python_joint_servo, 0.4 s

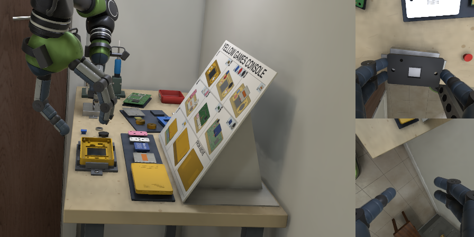R joints -12 -5 105 9 -112 13, 455 -121 189, 44 10 -89, 90 -3 44, 59, tips 0 -38 145, 12 38 147, -12 38 147. L joints 74 17 55 23 -105 37, 230 593 60, -2 -1 -100, 36 -93 0, 79, tips 0 48 145, 12 -48 146, -12 -48 147. Torso joints 832. Base. Camera 761 -966 443, -17 95 -26, 97 20 9
right.servo_j([-0.215, -0.091, 1.839, 0.158, -1.963, 0.232])
right.gripper.move(0.059)
right.move_thumb(0.000, -0.038, 0.145)
right.move_index(0.012, 0.038, 0.147)
right.move_middle(-0.012, 0.038, 0.147)
left.servo_j([1.286, 0.291, 0.966, 0.401, -1.831, 0.648])
left.gripper.move(0.079)
left.move_thumb(0.000, 0.048, 0.145)
left.move_index(0.012, -0.048, 0.146)
left.move_middle(-0.012, -0.048, 0.147)
torso.move(0.832)
base.move(0.000, 0.000, 0.000)

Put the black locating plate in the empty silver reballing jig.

right.servo_j([-0.216, -0.089, 1.837, 0.158, -1.963, 0.233])
right.move_thumb(0.000, -0.039, 0.145)
right.move_index(0.012, 0.039, 0.146)
right.move_middle(-0.012, 0.039, 0.146)
left.servo_j([1.329, 0.250, 1.004, 0.418, -1.814, 0.559])
left.gripper.move(0.065)
left.move_thumb(0.000, 0.039, 0.145)
left.move_index(0.012, -0.039, 0.146)
left.move_middle(-0.012, -0.040, 0.146)
